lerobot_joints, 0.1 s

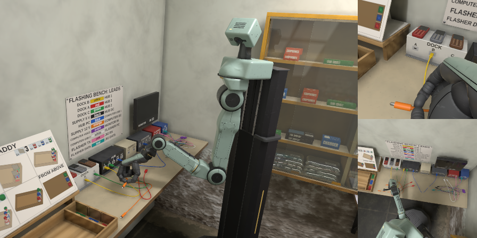R joints 28 -2 126 8 -83 32, 530 -160 80, 30 34 -89, 65 -76 -7, 0, tips 22 46 129, 25 64 130, 8 53 79, -13 50 71. Torso joints 604. Base. Camera 895 952 817, -47 -82 -31, -88 47 7
{"j1.pos": 28.5, "j2.pos": -2.5, "j3.pos": 125.6, "j4.pos": 8.1, "j5.pos": -82.7, "j6.pos": 32.5, "grip.pos": 0, "thumb_x.pos": 22.1, "thumb_y.pos": 45.6, "thumb_z.pos": 128.8, "index_x.pos": 25.0, "index_y.pos": 63.7, "index_z.pos": 130.5, "middle_x.pos": 8.4, "middle_y.pos": 53.4, "middle_z.pos": 78.8, "ring_x.pos": -13.4, "ring_y.pos": 50.1, "ring_z.pos": 70.7, "t1.pos": 603.6, "forward.pos": 0.0, "left.pos": 0.0, "turn_left.pos": 0.0}

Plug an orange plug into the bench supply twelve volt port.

{"j1.pos": 31.4, "j2.pos": -4.3, "j3.pos": 128.7, "j4.pos": 1.4, "j5.pos": -83.5, "j6.pos": 40.3, "grip.pos": 0, "thumb_x.pos": 22.4, "thumb_y.pos": 48.8, "thumb_z.pos": 127.4, "index_x.pos": 26.0, "index_y.pos": 59.7, "index_z.pos": 128.4, "middle_x.pos": 8.3, "middle_y.pos": 53.4, "middle_z.pos": 79.8, "ring_x.pos": -13.4, "ring_y.pos": 50.1, "ring_z.pos": 70.6, "t1.pos": 603.7, "forward.pos": 0.2, "left.pos": 0.0, "turn_left.pos": 0.0}
